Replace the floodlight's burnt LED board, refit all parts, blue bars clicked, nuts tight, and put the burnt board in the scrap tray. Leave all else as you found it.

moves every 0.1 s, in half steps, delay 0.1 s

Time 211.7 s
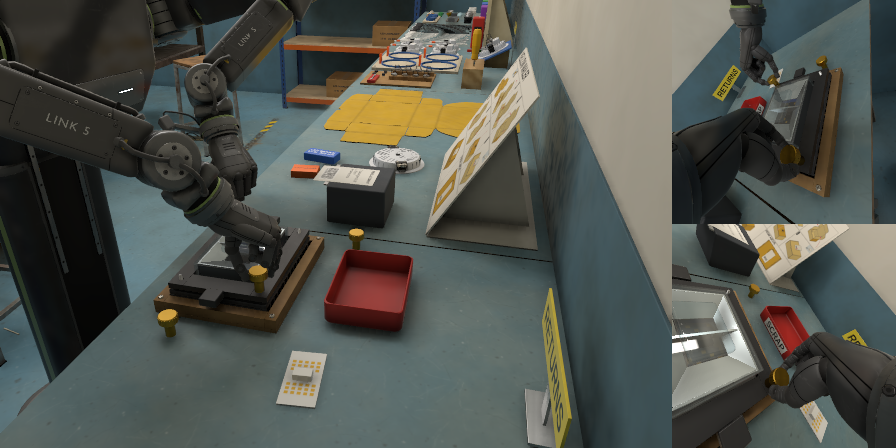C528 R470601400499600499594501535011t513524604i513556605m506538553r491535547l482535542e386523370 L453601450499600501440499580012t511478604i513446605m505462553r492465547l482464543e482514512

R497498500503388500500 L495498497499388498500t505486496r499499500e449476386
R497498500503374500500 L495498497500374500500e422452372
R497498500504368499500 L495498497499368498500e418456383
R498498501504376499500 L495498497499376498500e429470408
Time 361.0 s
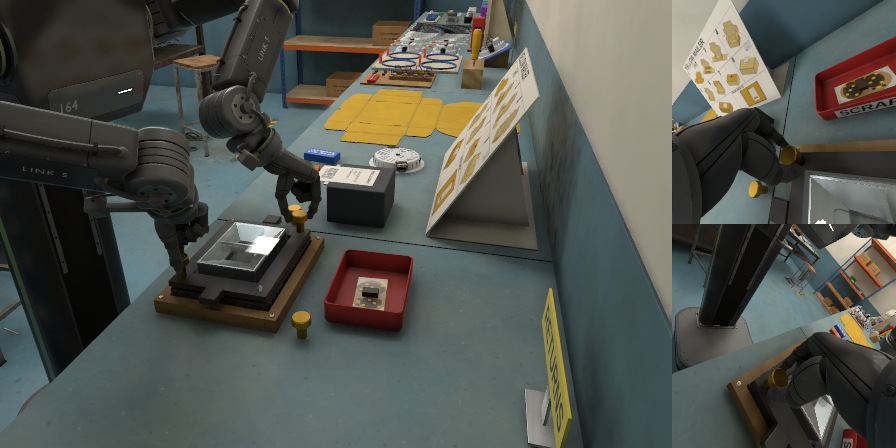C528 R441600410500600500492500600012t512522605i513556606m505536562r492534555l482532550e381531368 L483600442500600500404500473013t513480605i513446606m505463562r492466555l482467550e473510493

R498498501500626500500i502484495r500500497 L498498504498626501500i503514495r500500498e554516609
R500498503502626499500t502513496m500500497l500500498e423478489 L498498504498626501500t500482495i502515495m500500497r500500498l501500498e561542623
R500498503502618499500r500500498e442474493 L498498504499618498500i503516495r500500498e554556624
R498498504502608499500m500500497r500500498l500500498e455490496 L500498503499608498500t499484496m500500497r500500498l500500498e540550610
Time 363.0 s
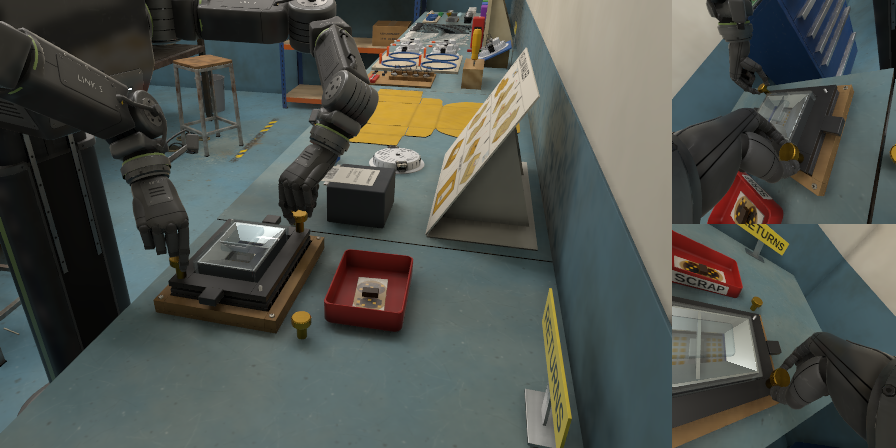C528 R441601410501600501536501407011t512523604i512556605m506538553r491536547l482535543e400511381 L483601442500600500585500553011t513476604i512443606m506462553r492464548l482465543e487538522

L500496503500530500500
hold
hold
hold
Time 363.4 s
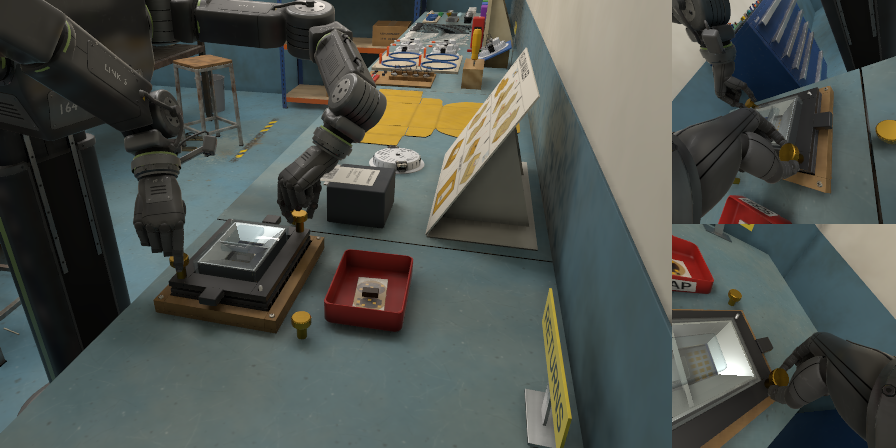C528 R441600409500600500523500403011t513523604i512556605m506538553r492536547l482535543e403508385 L483601442500600500591500541011t513476604i512443606m506462553r492464548l482465543e486539519

R498498504498494501500t501508498i501489497e504490507 L501498504500494500500t499492498i502513497
R498498504498482501500t500502500i500497500e499486506 L501498504500482500500t500498500i501503500
R500498503498454501500t500499500i500501500 L501498504500452500500t500501500i500499500
R500498503500422500500t500499500i500501500e459480479 L501498504500422500500t500501500i500499500
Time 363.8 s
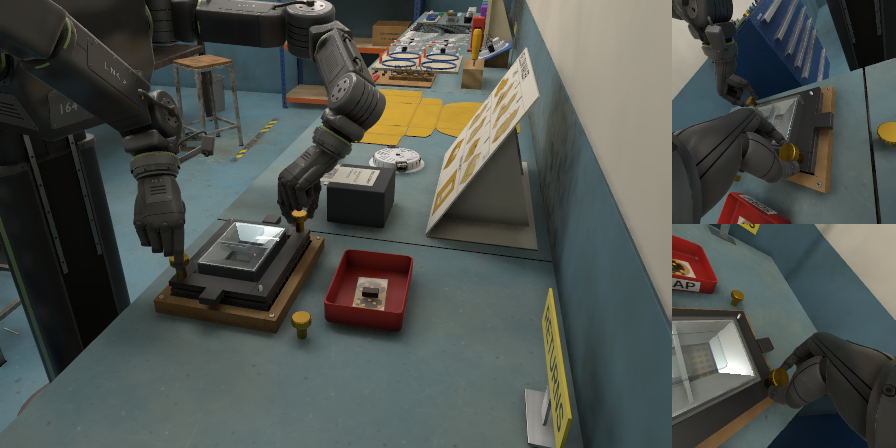C528 R441600410500600500529500404012t513522604i512557606m506538553r492536547l482535543e404507386 L483600442500600500589500546012t512476605i513442606m506462553r492464548l482465543e487539520

R500498503501392502500t500498500i500501500e421502443 L500498503500390500500t501502500i500499500e506462573
R497498503500374500500t500497500i500502500e383534416 L498498501500374500500t500503500i500499499
R496498501500384500500t500494500i500505500m500499502r500500501l500500501e372556412 L497496500498382501500t500507500i500497499m500501502r500500501l500500501
R494498499500400497500t500496500m500500505r500499504l501498503e380560428 L496496498497400503500m500501506r500501504l501502502e490402503
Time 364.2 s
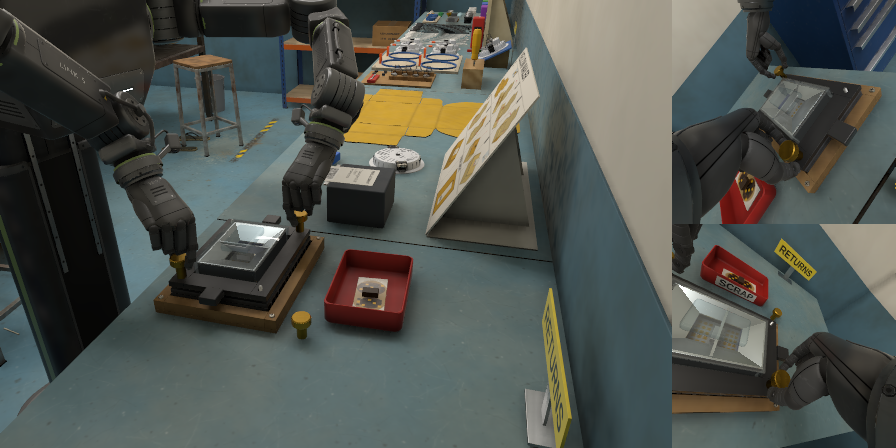C528 R442600410499600500578501437016t513520604i512559606m506538553r492536547l482535543e393507379 L484601443502600502547498588016t513479605i512438606m506462553r492464548l482465543e488533530

R496498498500416497500m500500505r500499503l500499503e398552450 L496496501497416503500m500502506r500501503l500502504e484398477
R499498498500422497500t500499500m500500505r500499505l500498504e411544462 L495498504498422501500i500501500m500501506r500503503l500501503e485424476
R499500498499418498500m500500504r500499504l500499503e422536472 L494500505500418503500i500501500m500500504r500502503l500500502e497490500
R500500500500410500500m500499504r500499504l500500502e439522483 L496498501498410501500l500499503e507538512
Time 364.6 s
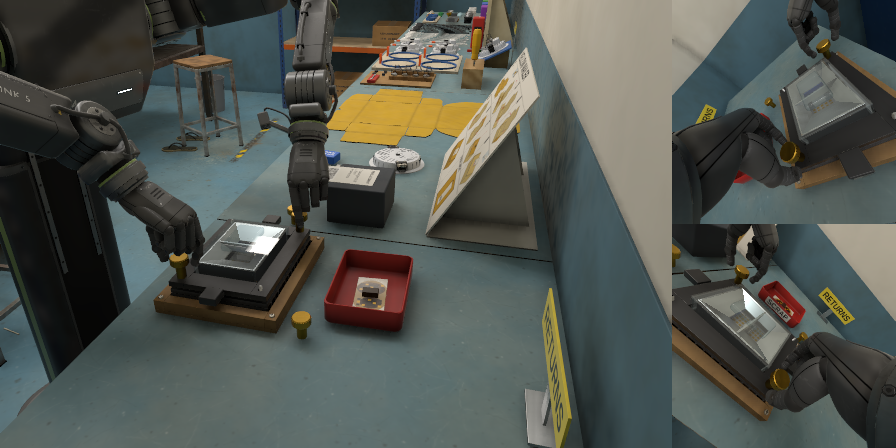C528 R441600410499600500599501489021t513516604i512563606m506537560r492534553l482533547e372517368 L483601443500600502493498600021t512484605i512437605m506464560r492467552l482467547e486517529

R500498500500406500500r500500502l500500501e465496495 L502496499496404498500m500499502r500499503l501500503
R501498502502414499500l500500501e494472505 L506494498495410497500
R500496500502422499500r500500501e511468509 L504496499496420498500l500500501
R502496499500430497500l501500501e512486505 L500498500499428498500l500501501
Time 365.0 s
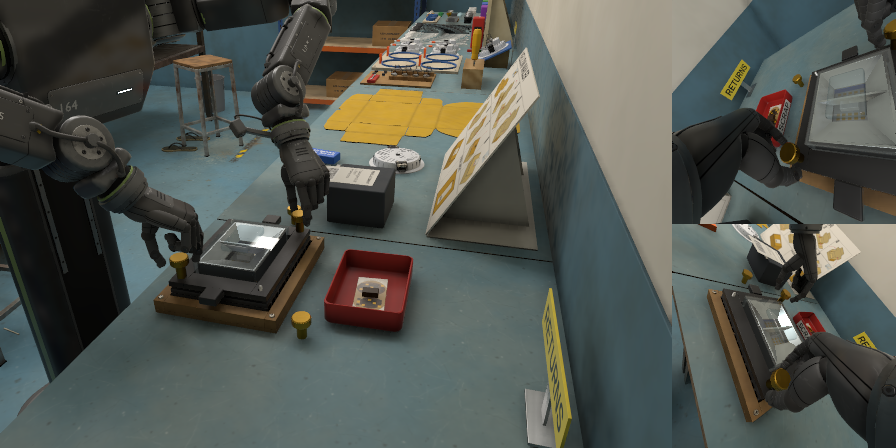C528 R441601410499600500594502534021t513516604i512563606m506536562r492534555l481533548e367516367 L483600443500600500449499586021t512484605i512437605m506463562r492466555l482467549e487524530

R504498499500430497500e495530491 L498500501500428500500
R503500500500416497500e489582481 L498498501500414500500e493502438
R497500503502398499500l500500501e497604481 L497498500500398500500e483478408
R495496504503380500500 L497500500500382500500e466450375
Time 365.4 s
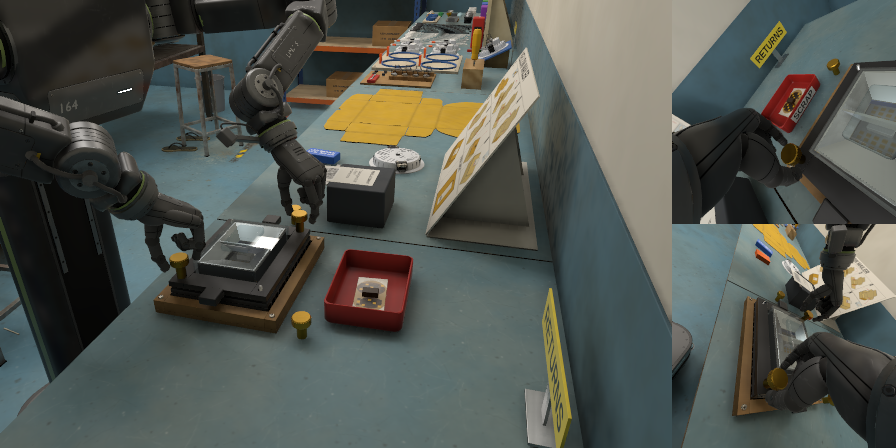C528 R442601409499600498571502570021t513516604i512563606m506536562r492534556l482533549e368519366 L483600443499600500417499555021t512484605i512437605m506463562r492466555l482468550e487527524

R495496504503366500500 L497500500502370499500e447428359
R498496504503370497500 L500498503502372499500e436430364
R499496506503382497500 L501496504502382499500e435448382
R499498506502414499500 L500494503502414499500e449468417
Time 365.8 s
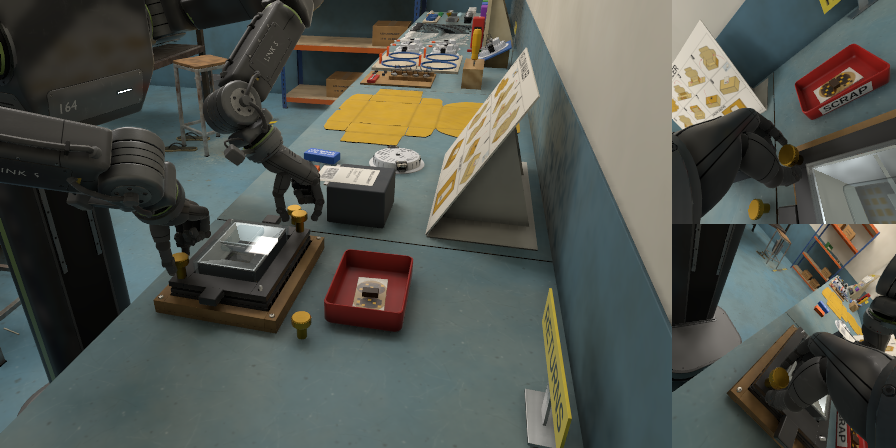C528 R441601409500600500506500600021t513516604i512563606m506536562r492534556l482533550e375530366 L483601443499600500401499487021t512484605i512437605m506463562r492466555l482468550e480517503

R499498506500450500500 L498494501502450499500
hold
hold
hold
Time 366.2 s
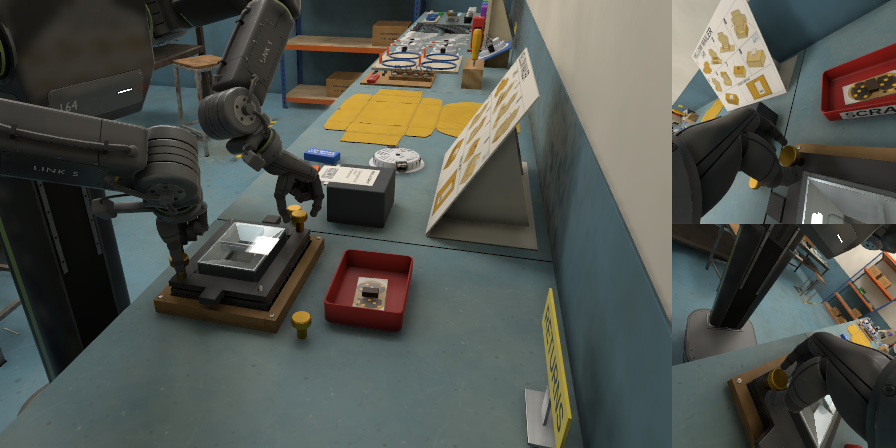C528 R441600410500600501476500597021t513516604i512563606m506536562r492534556l482533550e383531368 L483600443500600500409500458021t512484605i512437605m506463562r492466555l482468550e474513493

L500500503
hold
Rt500503500i501494499 Lt500496500i500504500
R498498501500504500500t500505500i501492499 L498500504500504500500t500495500i500505500e496494498
R498498501500508500500 L498500504500506500500t500495500i500505500e493490495
Rt500504500i500496500 L498500504500506500500t500495500i500505500
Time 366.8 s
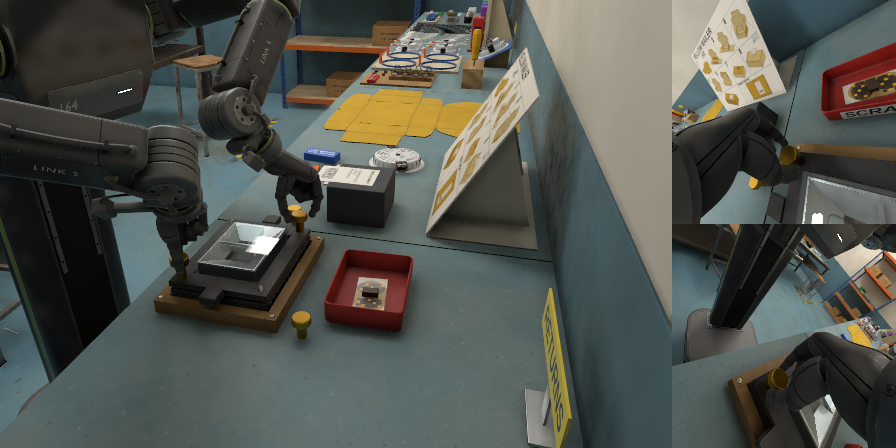C528 R441600410500600500478500598014t513520604i513557605m506536562r492534556l482533550e383532368 L483601443500600500408500460016t513480605i512441605m506463562r492466555l482468550e473512493

Rt500504500i500501500 L498498504500504500500t500501500i500505500
R500500503500504500500 L500498503500506500500i501506500
R500500503498514501500t500503499i500495499 L500498503500514500500t500498499i501502499
R498500504498544501500t500509498i501489498m500500498r500500498l500500498e472492492 L500498503500544500500t500491498i501507498m500500499l500500499
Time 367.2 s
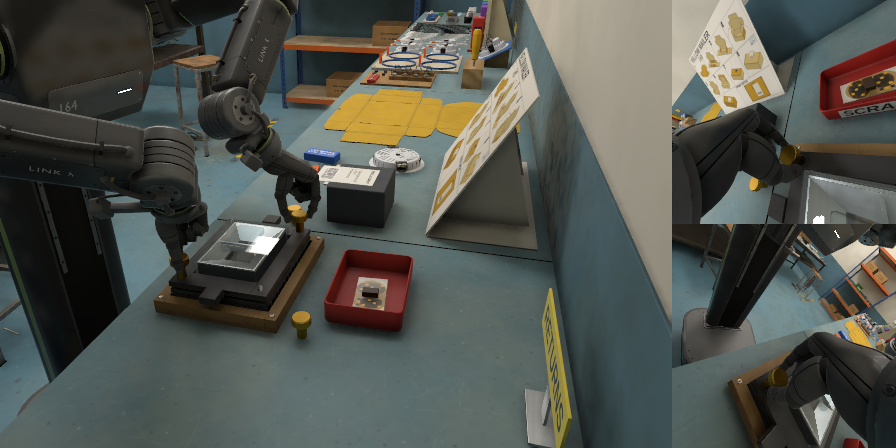C528 R441600410500600500480500598012t513522605i513558605m506536562r492534556l482533550e382531368 L483601443500600501407500462015t513481605i513445606m506463562r492466555l482468550e473511493

R497498503500578500500t501514496i502485496m500500497 L498498501498576501500t501485497i502512496m500500497r500500498l500500498
R498498501499610498500r500500497l501500498e423478483 L500498503498610501500t501483496i502515495l501500498e540498579
R498498501500626500500t503515496i502485496m500500497l501501498 L498498504498626501500m500500497r500500497l501500498e553518607
R498498501500624500500m500500497r500500498e429474489 L498498504499626498500m500500497l501500498e560544625
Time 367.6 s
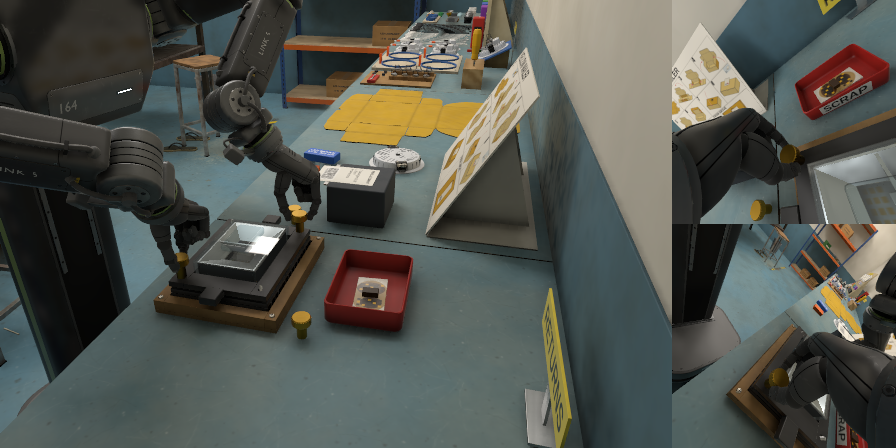C528 R441601409499600499534501594010t512523604i513556605m506536559r492534553l482534547e371528366 L483601443499600501401499516012t514478604i513446605m506463559r492466553l483468548e478510504

R498498504502616499500r500500498l500500498e444476495 L498498504499616498500t500485496r500500498l500500498e554558627
R497498505502606499500i502484495m500500497r500500498l500500498e455494496 L498498504499608498500m500500497r500500498l500500498
R497498505502602499500e462524495 L500498503497604500500e525542596
R497498505502602499500m500500497r500500498l500500498e466556494 L500498503498602501500m500500498r500500498l500500498e515528581
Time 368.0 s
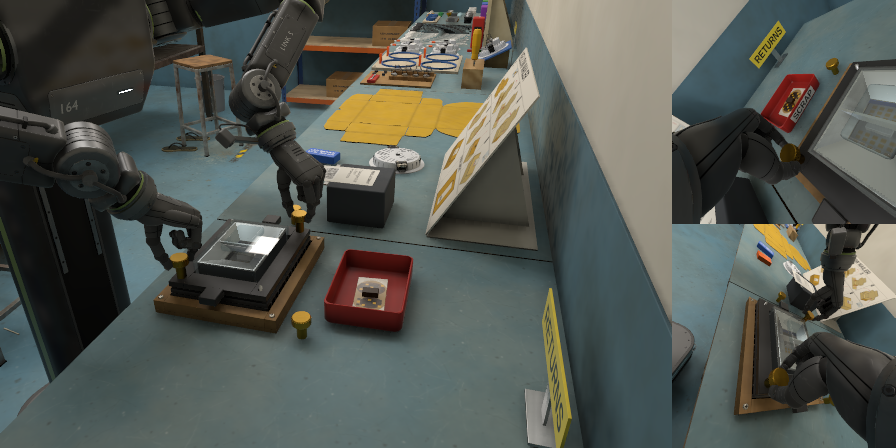C528 R441601410498600499584502555010t512523604i513556605m506536555r492534551l482534545e362527365 L483601443500600501431499573011t514478604i512445605m506463556r492466550l483467546e485517522

R498498504500600497500 L498498504498598501500t499486496m500500498r499500498e511524566
R500498503499592496500 L499500506498590501500e505510543
R501498502497584497500t505513496m500501499r500501498l500501499 L498500504498582501500
R501498502499578498500 L501498504498576501500t499488496m500499498r500499499l500499499e495476494
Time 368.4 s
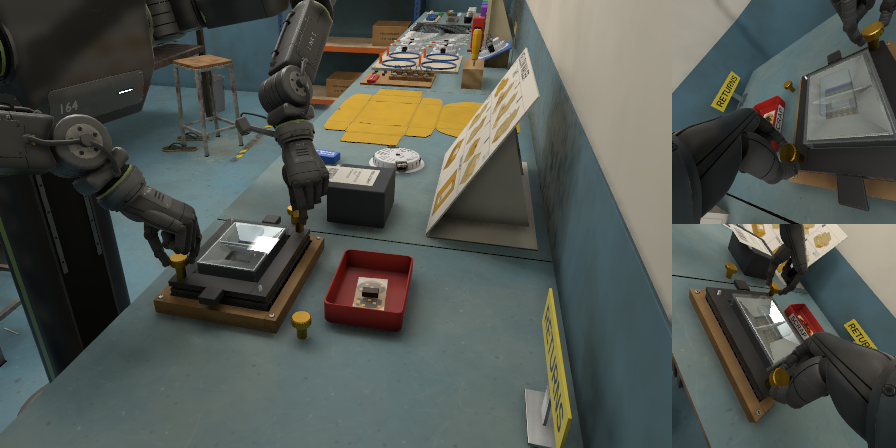C528 R441601410499600500600501510010t511524604i513556605m506536554r492534549l482534544e360533364 L483601443500600501473499596011t514477604i512444605m506463554r492467549l482467544e486520530

R500498503499578498500 L503498503497574500500
R500498503499578498500 L503498503497574500500
R499498506500580500500e574504511 L501498502498578501500
R501498507500582500500t502514496i502485495m500501500r499501499e600464520 L501498504500584503500e509572514
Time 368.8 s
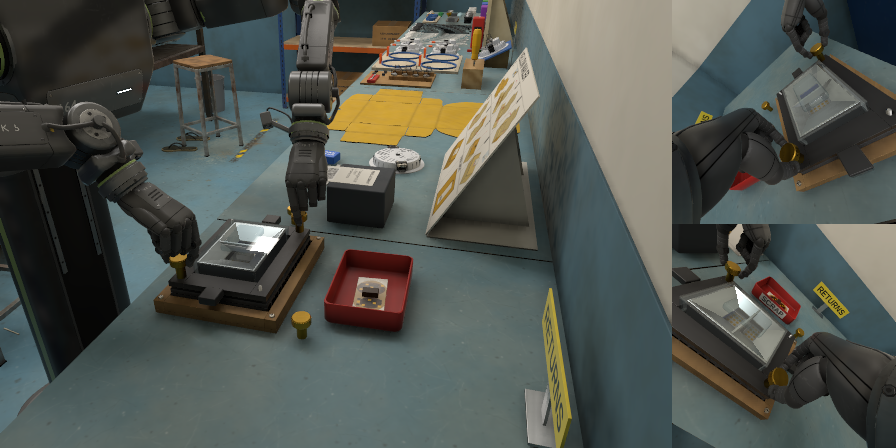C528 R441601409500600501594500465011t513523604i513556605m506537553r492535548l482535543e366537365 L483601443501600501516499599012t513477604i512444605m506462552r492466548l482466543e486520530

R501500507500588503500e637396542 L501498504500590503500e507584486
R499498506497594503500e660352573 L498498504500596503500
R498498501497598503500e653350596 L498498504500598503500
R499496498494600502500t506512497r500501500e631380604 L499498506500598503500
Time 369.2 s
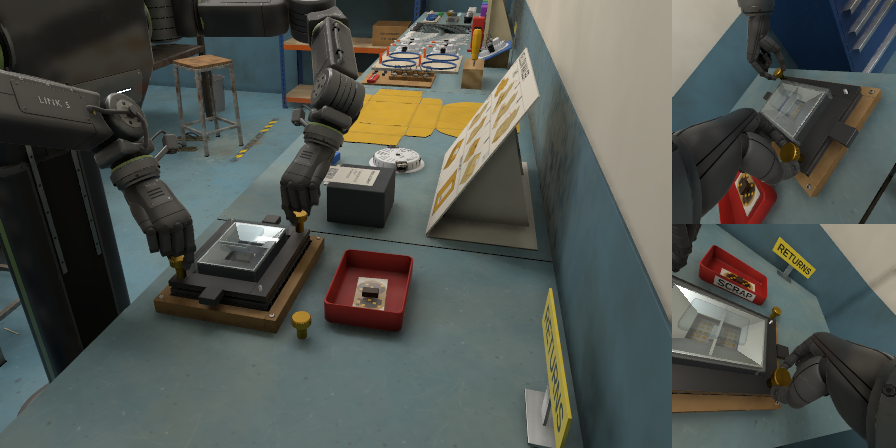C528 R441601410500600502560501420010t510525604i513558605m506538553r491535547l482535543e391519374 L483601442501600501568499573011t513476604i512443605m506462552r492466548l482466543e488536528

R499496498496590501500e597422588 L498498504498586501500
R498496501496562501500 L498498504498558501500
R500498503
Re513494513
